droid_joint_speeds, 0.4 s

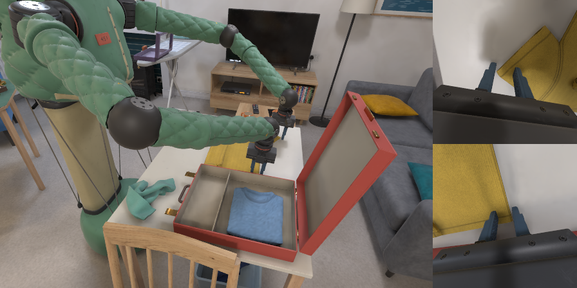R joints 76 33 -100 85 81 -72 -35, 826 -140 13, -5 0 -100, 100 -1 -5, 29. L joints 79 28 -104 71 88 -70 -46, 907 165 13, -4 0 -100, -100 1 4, 34. Torso joints 752. Base. Camera 815 -924 668, -17 81 -57, 97 23 3

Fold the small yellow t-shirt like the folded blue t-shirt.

[0.00, 0.01, 0.00, 0.02, -0.01, 0.00, 0.01, 0.79, 0.00, 0.01, 0.00, 0.02, -0.01, 0.00, 0.01, 0.75, 0.001, 0.000, 0.000, 0.000]
